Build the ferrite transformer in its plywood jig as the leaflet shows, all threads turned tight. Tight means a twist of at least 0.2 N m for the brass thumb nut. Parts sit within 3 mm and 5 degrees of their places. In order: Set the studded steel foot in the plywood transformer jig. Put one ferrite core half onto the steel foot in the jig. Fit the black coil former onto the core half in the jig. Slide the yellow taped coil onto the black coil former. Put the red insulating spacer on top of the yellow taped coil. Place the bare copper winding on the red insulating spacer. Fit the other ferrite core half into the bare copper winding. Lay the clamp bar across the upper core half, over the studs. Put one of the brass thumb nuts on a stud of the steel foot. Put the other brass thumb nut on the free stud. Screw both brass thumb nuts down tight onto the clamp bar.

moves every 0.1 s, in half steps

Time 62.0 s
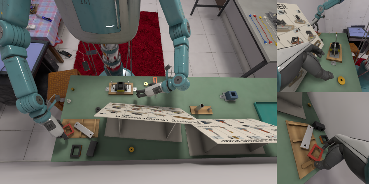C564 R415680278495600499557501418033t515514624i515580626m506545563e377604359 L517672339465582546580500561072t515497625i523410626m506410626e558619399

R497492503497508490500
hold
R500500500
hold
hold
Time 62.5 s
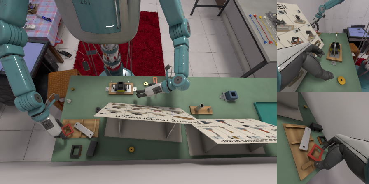C564 R415679278500600497554498416033t515514624i515580626m506545563e375603359 L517672339465582546580500561072t515497625i523410626m506410626e558619399

R500490500
R501478502
R505460506
R513446515498500504500
R538448541492500512500
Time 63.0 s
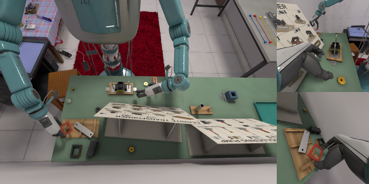C564 R416671279499600497554498416033t515514624i515580626m506545563e369601360 L517672339465582546580500561072t515497625i523410626m506410626e558619399

R564460569486502520500
R580470587484504524500
R585474590482508526500
R584474592481512521500
R582474593483518517500
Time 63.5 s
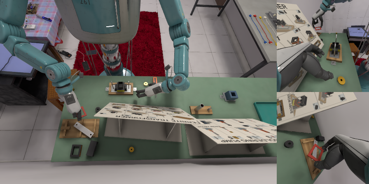C564 R435662300478596483550495413033t516514624i515580626m506545563e369608365 L517672339465582546580500561072t515497625i523410626m506410626e558619399

R579474593483526511500
R579474593485532505500
R579476593490534495500
R581478589498534486500e589534521
R583480585507532478500e585528525
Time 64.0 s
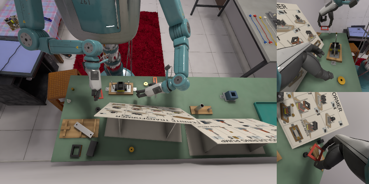C564 R455655324474594480524486404033t516514624i515580626m506545563e390619371 L517672339465582546580500561072t515497625i523410626m506410626e558619399

R584480580512526471500e577526532
R582484577517522464500e567524538
R575494570519518463500e553522541
R557520551514512473500e532520538
R536546530508508482500
